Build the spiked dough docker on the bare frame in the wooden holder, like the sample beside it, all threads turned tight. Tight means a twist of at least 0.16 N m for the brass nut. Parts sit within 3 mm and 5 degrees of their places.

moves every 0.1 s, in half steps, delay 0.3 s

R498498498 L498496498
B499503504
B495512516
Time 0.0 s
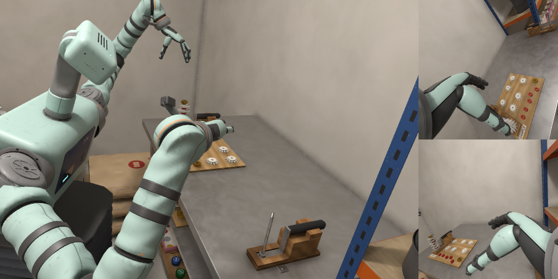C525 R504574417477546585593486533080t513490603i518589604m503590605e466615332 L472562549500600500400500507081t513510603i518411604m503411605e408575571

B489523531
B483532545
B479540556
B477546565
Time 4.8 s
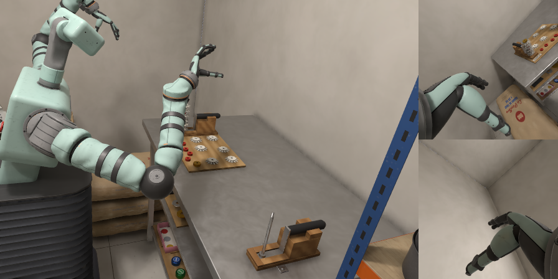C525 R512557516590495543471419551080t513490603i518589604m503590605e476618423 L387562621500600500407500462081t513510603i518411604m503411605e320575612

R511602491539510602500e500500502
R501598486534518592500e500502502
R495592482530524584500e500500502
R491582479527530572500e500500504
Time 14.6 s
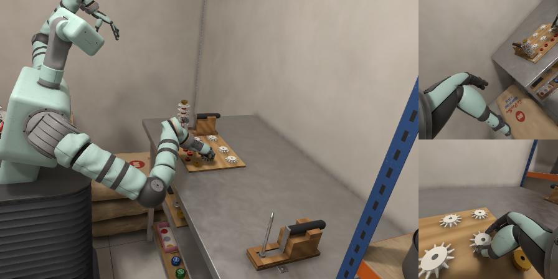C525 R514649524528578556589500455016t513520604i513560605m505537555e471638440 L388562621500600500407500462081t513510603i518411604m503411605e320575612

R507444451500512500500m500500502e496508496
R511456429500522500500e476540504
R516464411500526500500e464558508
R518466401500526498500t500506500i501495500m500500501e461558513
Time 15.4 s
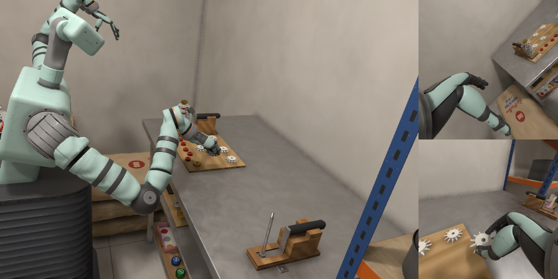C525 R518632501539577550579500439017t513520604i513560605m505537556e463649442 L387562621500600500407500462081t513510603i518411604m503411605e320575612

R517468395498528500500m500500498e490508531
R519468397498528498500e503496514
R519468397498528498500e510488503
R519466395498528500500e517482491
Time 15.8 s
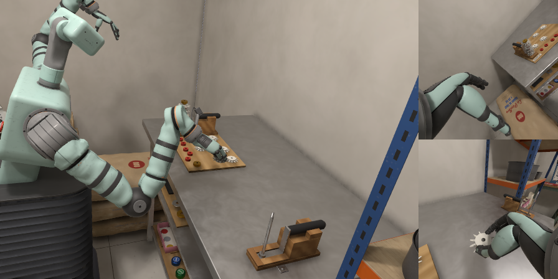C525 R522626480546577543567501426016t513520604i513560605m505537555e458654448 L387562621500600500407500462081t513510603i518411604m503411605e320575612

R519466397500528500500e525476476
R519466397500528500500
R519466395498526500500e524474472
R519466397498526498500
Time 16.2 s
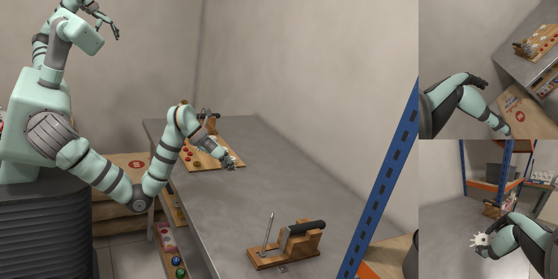C525 R528618455554578531549501413016t513520604i513560605m505537554e462650448 L387562621500600500407500462081t513510603i518411604m503411605e320575612

R516470405498532498500
R516472409500534498500
R518476405500526500500e516470443
R518480401498516500500e509474425
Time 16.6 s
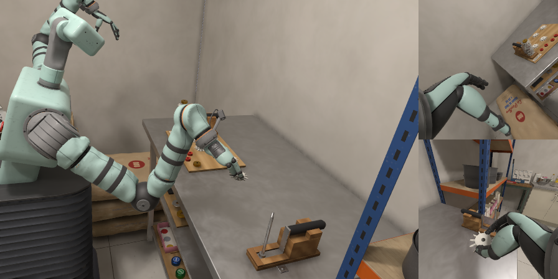C525 R532612435559578521533500406016t513520604i513560605m505537554e466645443 L388562621500600500407500462081t513510603i518411604m503411605e320575612

R518486405498508498500e501478424
R515490415500504498500e495482430
R510494437
R506498462500502498500
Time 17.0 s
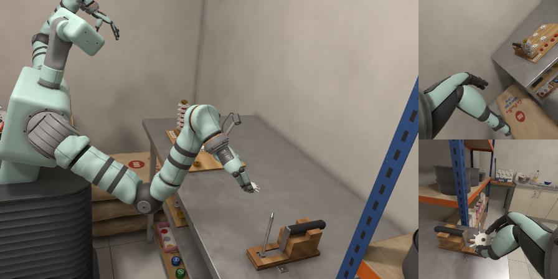C525 R536608414562578509515500401016t513520604i513560605m505537554e469639432 L388562621500600500407500462081t513510603i518411604m503411605e320575612

R501498482t500507499i500493499
R500498496500502500500t500504500i500496500m500500501
R498498500m500500502
hold
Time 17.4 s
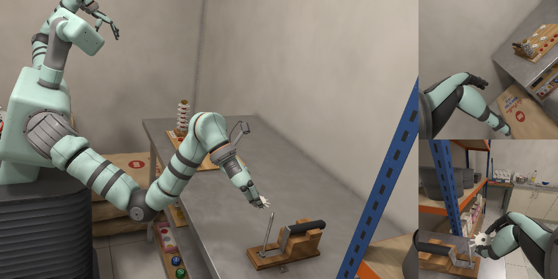C525 R539607399562578508512500401016t513520604i513560605m505537554e468636420 L388562621500600500407500462081t513510603i518411604m503411605e320575612

Rt500505499m500500502
hold
hold
hold
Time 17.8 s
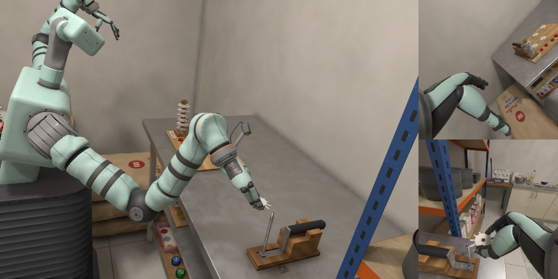C525 R539607399562578508512500401017t513519605i512560606m505537556e468636420 L388562621500600500407500462081t513510603i518411604m503411605e320575612

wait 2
R514496501
R528498502
R534502504
R536504504
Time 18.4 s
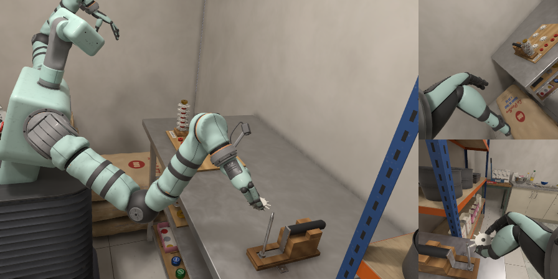C525 R539607399562578508512500401016t513520605i513560606m505537556e469635420 L388562621500600500407500462081t513510603i518411604m503411605e320575612

R528508502t500506499i501494499
R516510501t500507498i501492498e495498486
R506512502i501493499m500500499
R500512500t500505499i500494499
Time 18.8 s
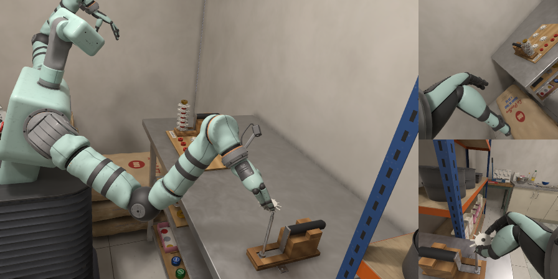C525 R546608400562578507512500401016t513520605i513560606m505537556e470632419 L388562621500600500407500462081t513510603i518411604m503411605e320575612

R498512498i500495499m500500501
R498512498m500500501
R498514500t501506499
R498514500
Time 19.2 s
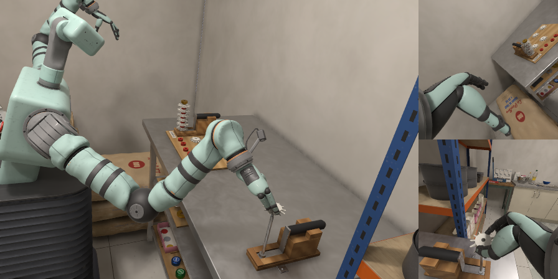C525 R549611401562578508512500401016t513520604i512560606m505537556e469633417 L387562621500600500407500462081t513510603i518411604m503411605e320575612

R498512498
R498516498
R498528498
R498542500
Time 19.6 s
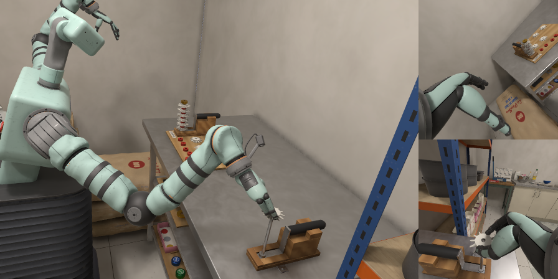C525 R549615401562578508512500401016t513519604i512560605m505537557e467635417 L388562621500600500407500462081t513510603i518411604m503411605e320575612

R498558500e473530482
R498570498
R498572498
R498570498
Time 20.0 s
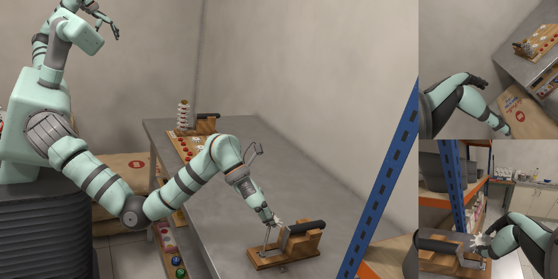C525 R549623401562578508512500401016t513519604i512560605m505537557e463641414 L388562621500600500407500462081t513510603i518411604m503411605e320575612

R498556500
R498540500
R498528498
R498518498t500504499i501496499
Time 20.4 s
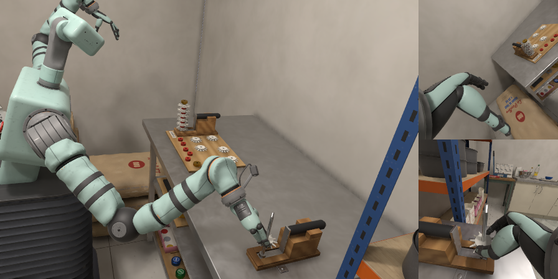C525 R549640400562578507512500401016t513519604i512560605m505537557e457648412 L388562621500600500407500462081t513510603i518411604m503411605e320575612

Rt500501500i500499500
R498500500t500499500i500501500
Rt500499500i500501500
Rt500498500i500502500
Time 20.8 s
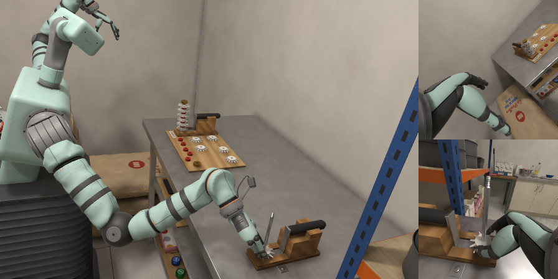C525 R549645400562578508512500401017t513519604i513560605m505537557e455649411 L388562621500600500407500462081t513510603i518411604m503411605e320575612

Rt500497500i500503500
Rt500494500i500506500m500500501
Rt500494500i500507500m500500503
Rm500500504
Ri500501500m500500504
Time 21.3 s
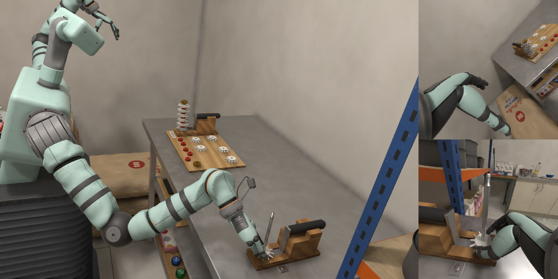C525 R549646401562578508512500401020t513517605i513563605m505537557e455650411 L388562621500600500407500462081t513510603i518411604m503411605e320575612

Ri500499500
Ri500498500
hold
Rt499500500
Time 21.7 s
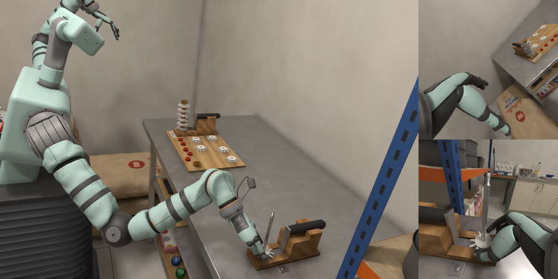C525 R549646401562578508512500401028t513512605i513567605m505537562e455650411 L388562621500600500407500462081t513510603i518411604m503411605e320575612

Rm500500501
R496494498e499496492
R484478497
R468460500
R443454514
R426460531500496500500t500503500i500497500
R435474546498486500500t500505500i500495500
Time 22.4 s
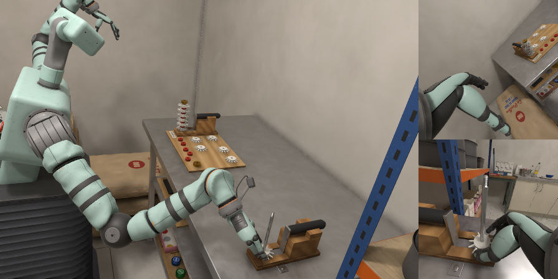C525 R547643400562578508512500401028t512512604i513567605m505537563e454650411 L388562621500600500407500462081t513510603i518411604m503411605e320575612

R452490559498476502500i500495500e481526519
R459498577500470502500t500505500i500495500e481524523
R460502591500470502500t500501500i500498500e484526537
R460502597500472502500t501505499i501494499m500500498e487526543
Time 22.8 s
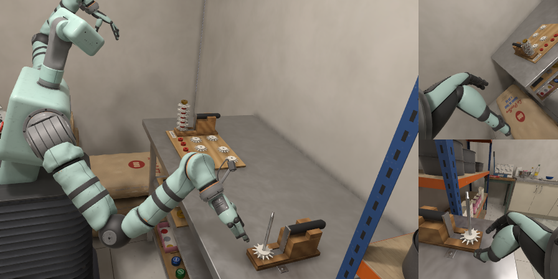C525 R534636407562577510517500401024t512513605i513564605m505537563e451655416 L387562621500600500407500462081t513510603i518411604m503411605e320575612

R460502597500472502500t501500500i500499500m500499500e487524545
R460502597500470502500t500504499i500495499m500500499e487520547
R460502599502470502500t500500501i500502500m500500501e487518547
R460502599502470500500e487516547
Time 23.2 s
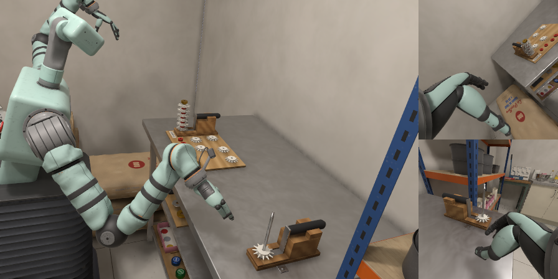C525 R524637429558578524540499408017t513518604i513559605m505537562e446662425 L388562621500600500407500462081t513510603i518411604m503411605e320575612

R460502599500470500500t500499500e487514547
R460502599500470502500e489510545
R460500597500470502500e491508543
R460500597502470502500e491506541
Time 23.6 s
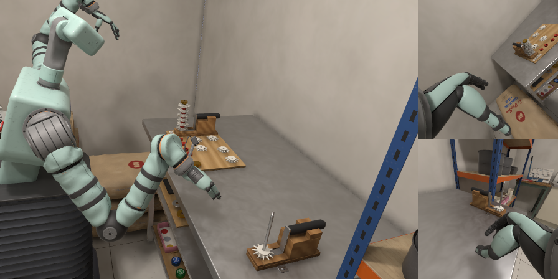C525 R516638450551578536559499419016t513519605i513559605m505537562e443666435 L387562621500600500407500462081t513510603i518411604m503411605e320575612

R460502597502470502500e490504539
R462502597500470500500e490502537
R462502597500472500500e494500534
R460502597502472502500e498498532
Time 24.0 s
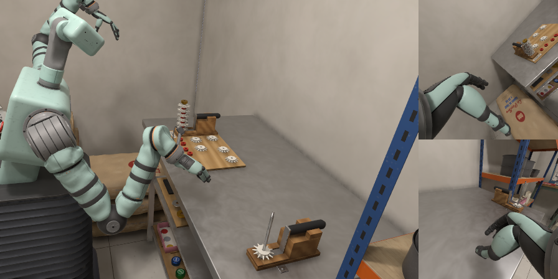C525 R507638473541579546575499434017t513519604i513560605m505537562e441668444 L387562621500600500407500462081t513510603i518411604m503411605e320575612

R462500595502470502500e502494526
R466500586500474502500e515488511
R471500572500478502500e528484494
R477500552502482500500e529486486
